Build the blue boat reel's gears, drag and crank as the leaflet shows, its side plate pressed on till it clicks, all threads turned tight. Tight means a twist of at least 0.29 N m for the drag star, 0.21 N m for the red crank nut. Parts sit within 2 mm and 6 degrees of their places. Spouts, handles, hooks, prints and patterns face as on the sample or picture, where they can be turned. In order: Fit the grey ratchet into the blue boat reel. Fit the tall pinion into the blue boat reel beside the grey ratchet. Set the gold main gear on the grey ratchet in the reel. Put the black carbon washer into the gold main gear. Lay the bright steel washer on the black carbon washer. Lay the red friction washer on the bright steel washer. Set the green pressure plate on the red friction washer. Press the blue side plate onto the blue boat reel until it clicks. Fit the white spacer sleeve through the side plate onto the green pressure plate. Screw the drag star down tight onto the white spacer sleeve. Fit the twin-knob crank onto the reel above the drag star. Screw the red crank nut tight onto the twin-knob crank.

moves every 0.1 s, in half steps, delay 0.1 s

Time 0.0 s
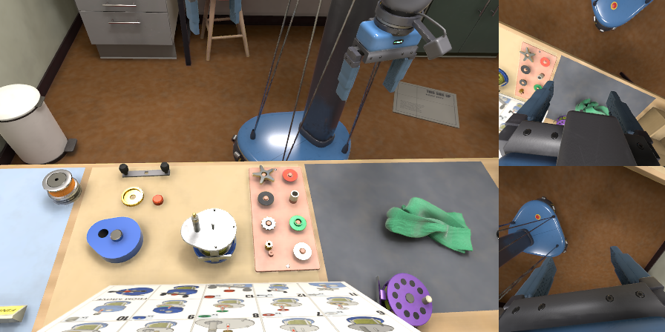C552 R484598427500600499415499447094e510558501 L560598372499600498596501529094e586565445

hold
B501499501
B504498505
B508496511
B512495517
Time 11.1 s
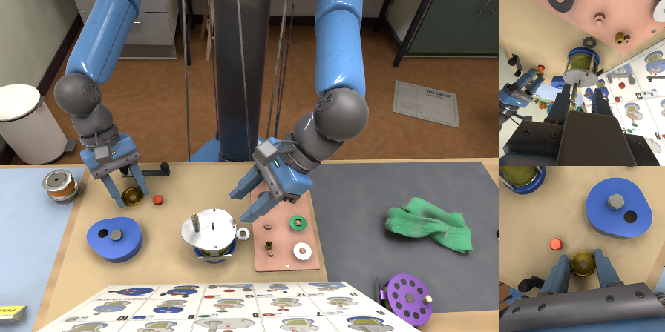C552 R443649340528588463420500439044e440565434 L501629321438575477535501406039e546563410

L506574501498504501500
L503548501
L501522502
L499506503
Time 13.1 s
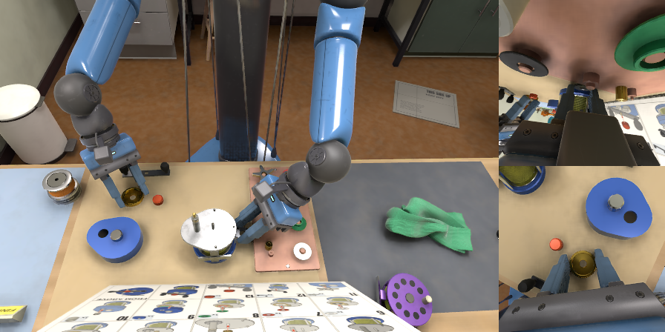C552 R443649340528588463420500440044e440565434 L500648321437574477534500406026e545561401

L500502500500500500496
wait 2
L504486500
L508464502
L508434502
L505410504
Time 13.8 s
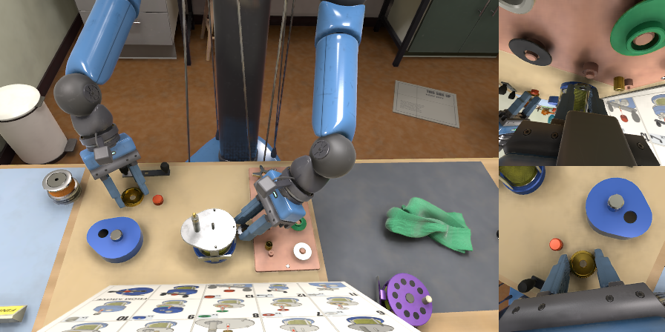C552 R443649340528588463420500440044e440565434 L501641321437574477534500406026e546563407

L496398500
L483398496500496500500
L459412488500490500500
L436430482501484502500
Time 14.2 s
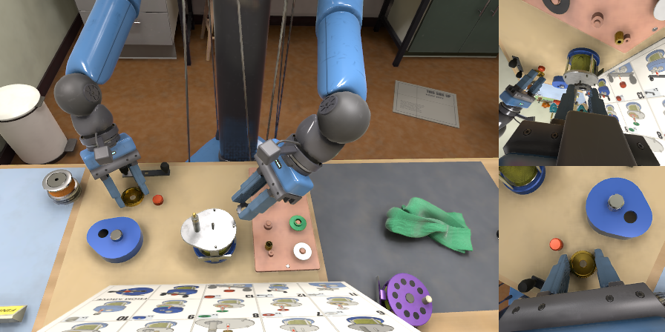C552 R443649340528588463420500439044e440565434 L498620320439575475537499407026e546564413

L417460475501478502500
L412488474500476500500
L433504481498480501500
L463512491498488501500
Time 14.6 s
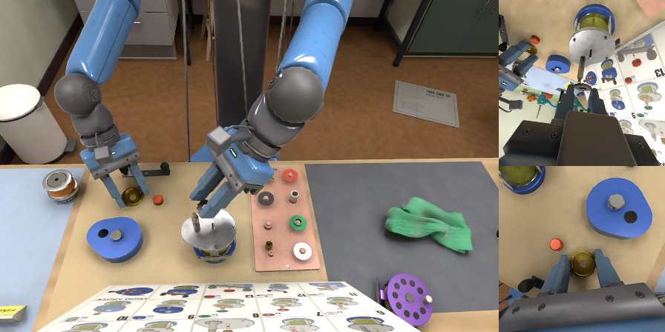C552 R443649340528588463420500439044e440565434 L480615315443575465553500415026e542563410

L485510495
hold
L500500500
hold
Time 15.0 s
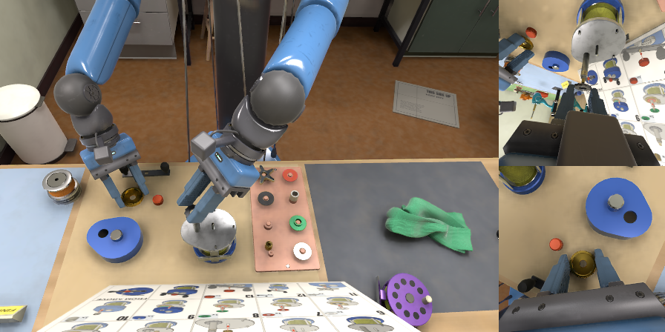C552 R443649340528588463420500439044e440565434 L479616315444574464554500416026e541563410

L499502503
L499512503
L501522502
L501524502
L501524502
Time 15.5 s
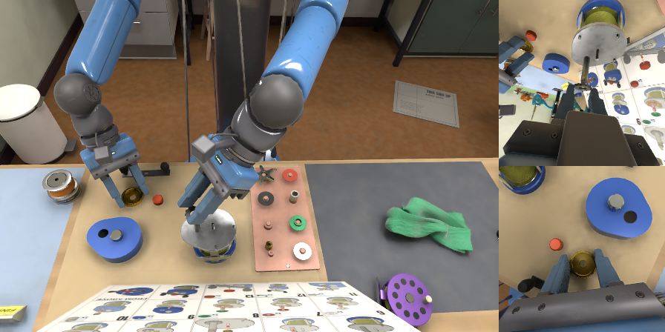C552 R443649340528588463420500439044e440565434 L479620315444574464553500415026e541563410

L500536500
L500548500
L500546500
L500538500500498500510
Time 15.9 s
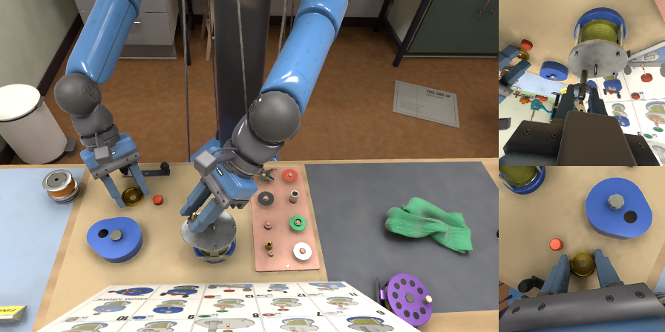C552 R443649340528588463420500439044e440565434 L479628315444574464553500415026e540563407

L500520500500500500506
L501506502
hold
hold
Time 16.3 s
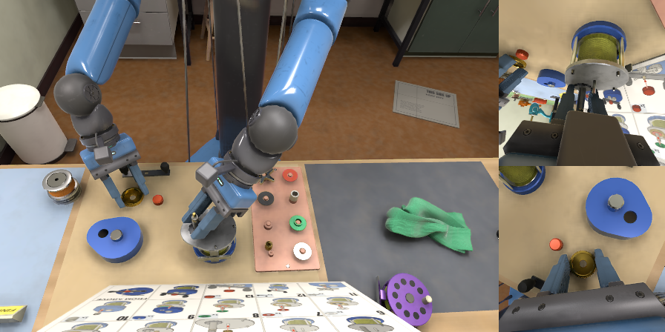C552 R443649340528588463420500440044e440565434 L479632315443574464553500415032e540562406

hold
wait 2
L500484500
L500466500
L504442500502498499500
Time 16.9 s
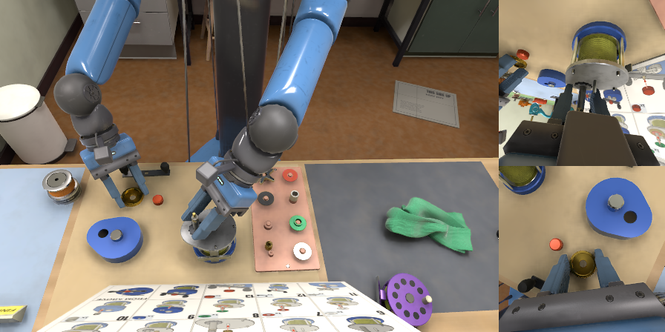C552 R443649340528588463420500439044e440565434 L479630315443574464553500415032e540563408

L513428499502494499492
L536442496505484497500
L561468494510474493500
L574486493509468492500
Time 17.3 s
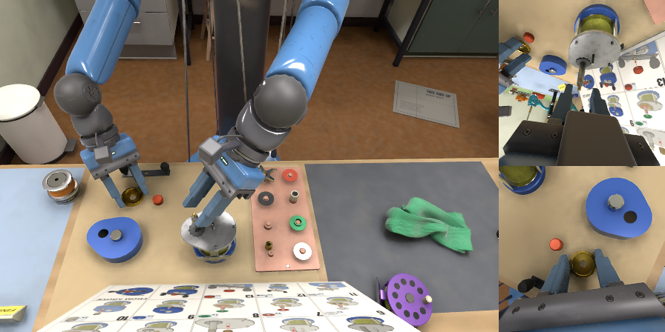C552 R443649340528588463420500439044e440565434 L484617315448577462561501420032e543564412

L576498492507468493500
L576506492507468493500
L577516493506466494500
L571538492503468493500
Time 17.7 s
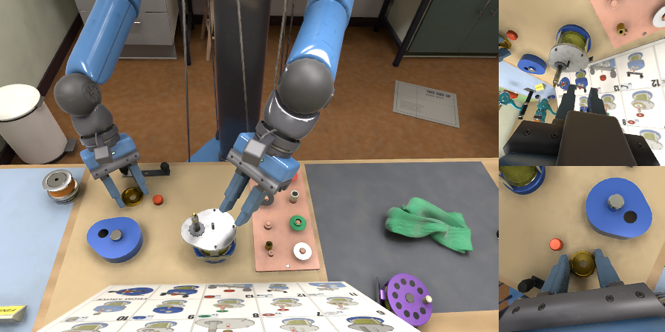C552 R443649340528588463420500439044e440565434 L501617313463581456578502438024e545564416

L563562495501472494500
L543578496501482497500
L525582498501490497500
L512564500
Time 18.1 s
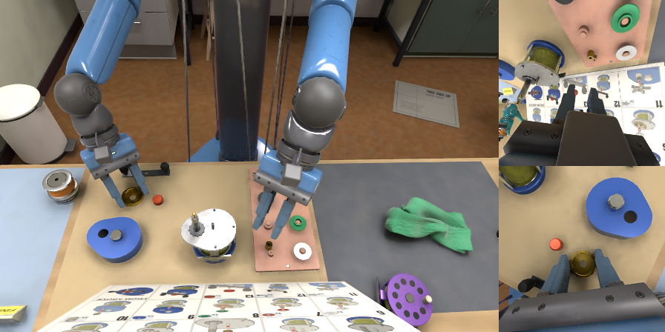C552 R443649340528588463420500439044e440565434 L513632312473583451588501452024e545564416

L504540502500498500500
L500518500
hold
hold
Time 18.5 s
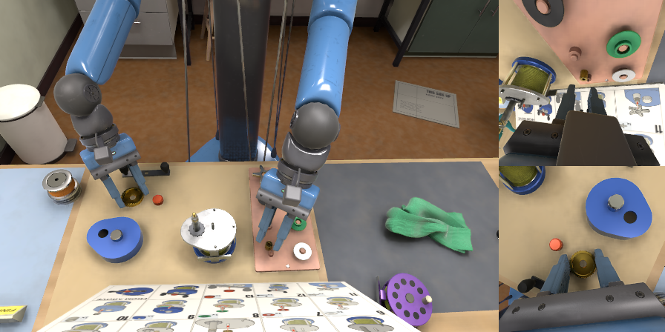C552 R443649340528588463420500440044e440565434 L514639312474583451589501454024e545564414

hold
L501510502
L499520503
L498522501
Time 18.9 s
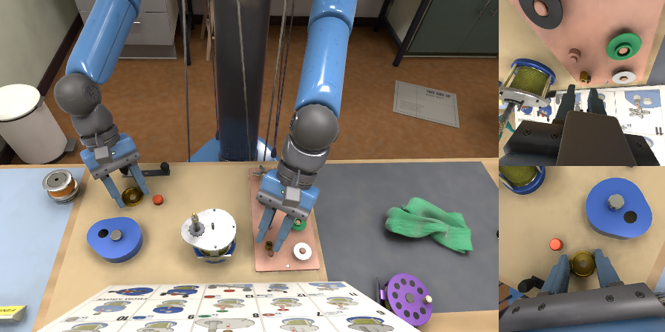C552 R443649340528588463420500439044e440565434 L514642312474583451589500454024e545564414

L498520501
hold
hold
L500500500
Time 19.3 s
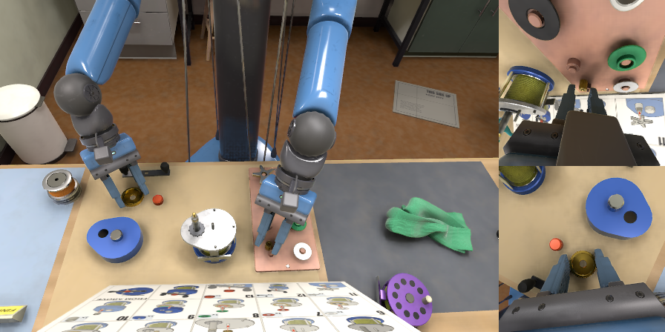C552 R443649340528588463420500439044e440565434 L514644312474583451589500454024e545564413

L500500500499500498485
hold
L500500500500500500500
L501500502
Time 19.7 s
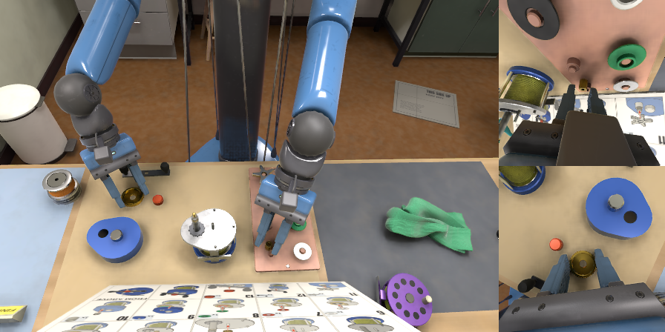C552 R443649340528588463420500439044e440565434 L514644312474583450589500454023e545564413

hold
hold
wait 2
L500486500
L499466498
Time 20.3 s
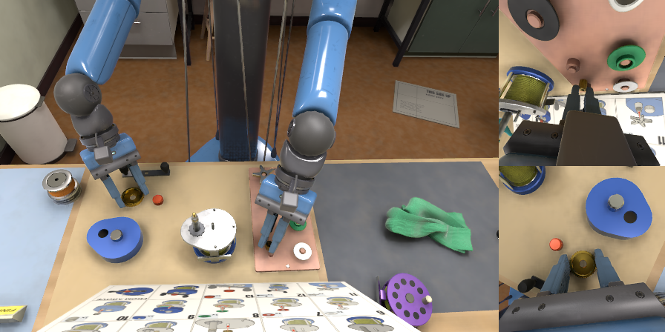C552 R443649340528588463420500439044e440565434 L514644312474583451589500454011e545564413

L496440500500504500500
L491420501500508500500
L482408502500514500500
L473410503500522500500
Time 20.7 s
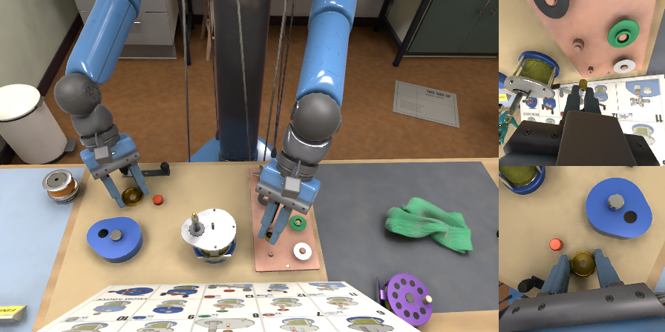C552 R443649340528588463420500439044e440565434 L512630312472583451587500450011e546564418

L464426504500530500500
L459448503500536500500
L457468504501538502500
L457484507501538502500
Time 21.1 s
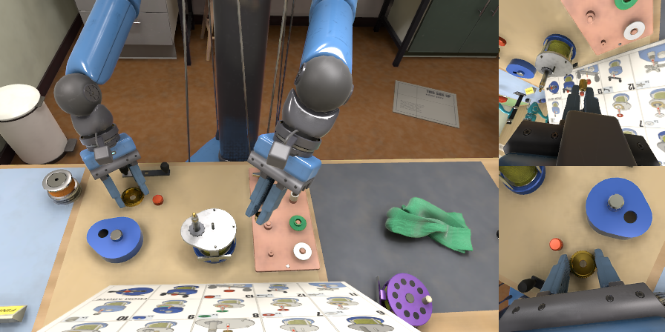C552 R443649340528588463420500439044e440565434 L504615313462583459573500431011e545564414

L457494507500538500500
L459498507500538500500
L458498505501538502500
L458502508501538502500
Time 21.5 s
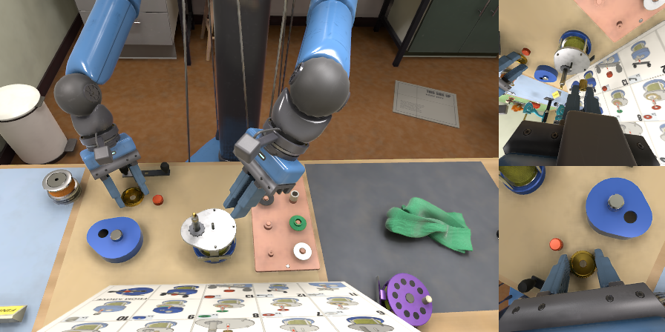C552 R443649340528588463420500439044e440565434 L495614315452583472550500413011e543563408

L460502509500536500500
L464504507500534500500
L474508505500524500500
L486510504500514500500
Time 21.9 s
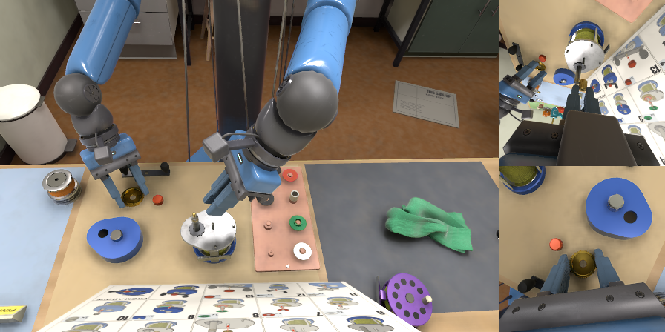C552 R443649340528588463420500440044e440565434 L487615316446583486525500403011e540561401

L495508503
hold
L500500500
hold
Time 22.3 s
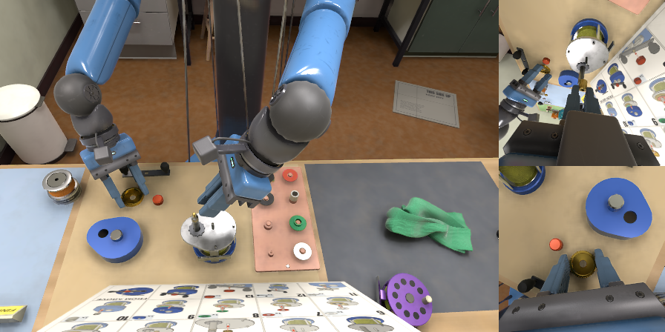C552 R443649340528588463420500440044e440565434 L486616316446583488522500402011e540561400

L500502500
L502514499
L502526499
L502536499
L501538502
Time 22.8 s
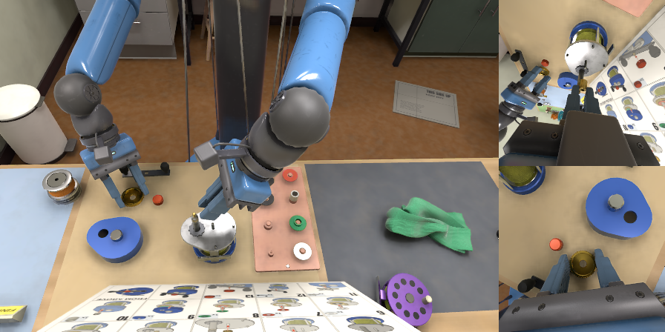C552 R443649340528588463420500439044e440565434 L486620316446583488522500402011e540561399

L501532502
L500526500
L500524500
L500524500500500500506
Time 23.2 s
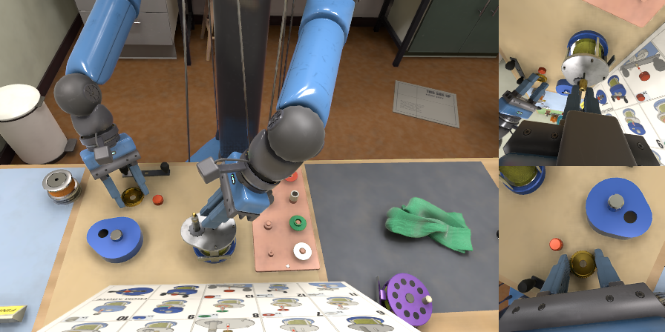C552 R443649340528588463420500440044e440565434 L486627316445583488522500402011e539560398

L500516500
hold
hold
hold
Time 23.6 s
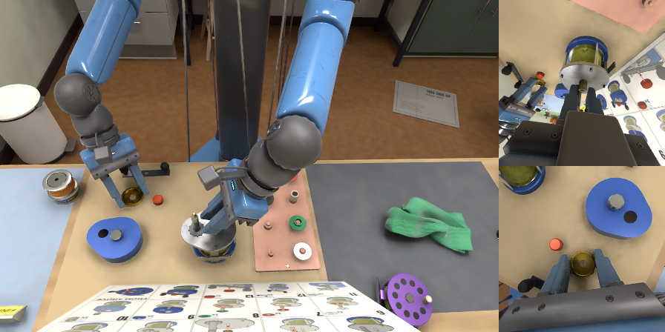C552 R443649340528588463420500440044e440565434 L486630316445583488522500402017e539560397

hold
R500486500 L506486506502496499500
R500466500 L516472514501492497530
R503440498500498500500 L536472529503482493500
R509418496500496500500 L550478544505472492500
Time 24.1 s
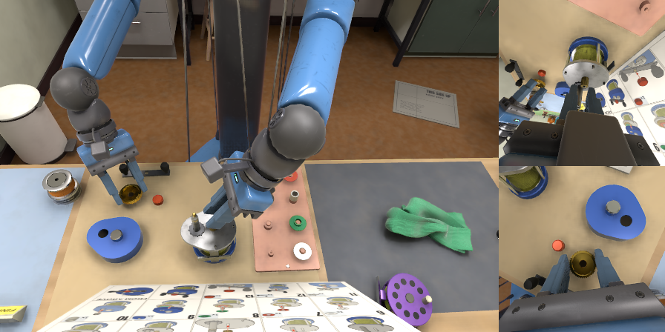C552 R443642340528588463421500439044e440565437 L490626319449585485529501404017e541562404

R519406493500494500500 L560488552505466492500
R528408484500490500500 L564498554505464492500
R542416473500484500500 L564510554503464493500
R554430463500480500500 L560524552501466494500
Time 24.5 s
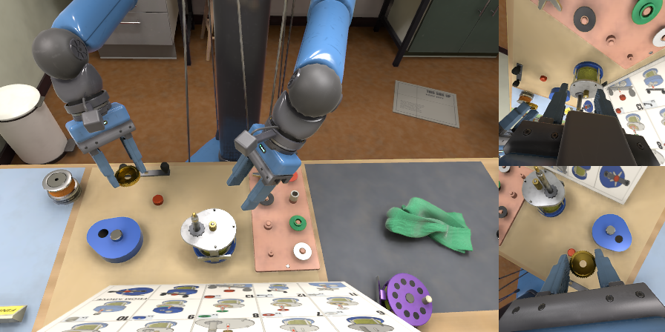C552 R450622337531588465426499433044e440565436 L503625331459588475553501415047e547565423

R568452454502474499500 L553550545501470494500
R576472448502470499500 L541570533501476497500
R582488447499468498500 L524564518499486498500
R582496447499468498500 L509546506
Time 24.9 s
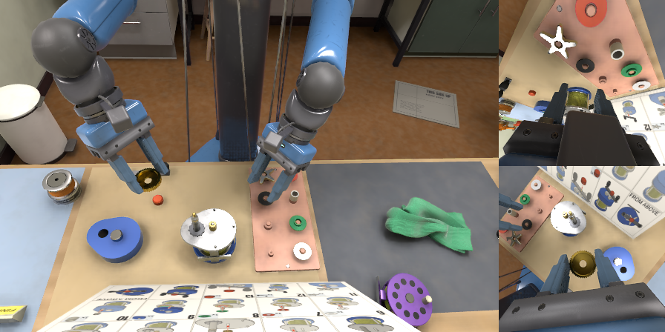C552 R466615326538589473442500419044e441564422 L512638339466589469567500426047e549564432

R581502448500470500500 L501524502
R574504452500472500500
R553506468499478498500
R530510483499488498500
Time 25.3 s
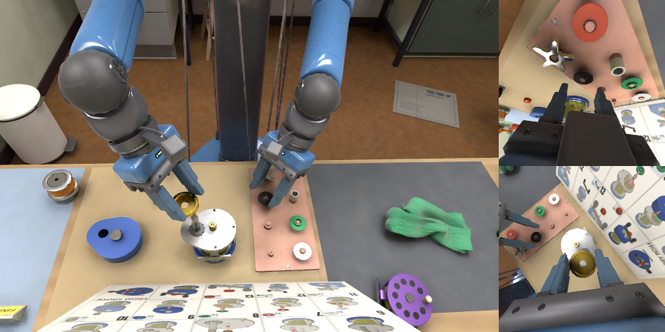C552 R481616316543589481460500409044e445559406 L512641339466589468568500426047e549565432

hold
hold
R498498501
R500500500500500500500
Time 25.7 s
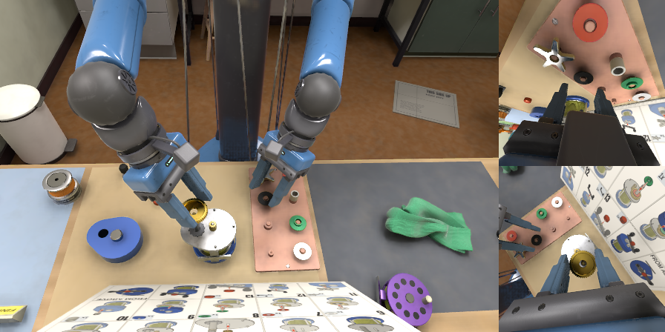C552 R483617315543588482461500408044e445559405 L512641339466589468567500426047e549565432

hold
R499502498 L500502500
R499510498 L500508500
R500520500 L500516500
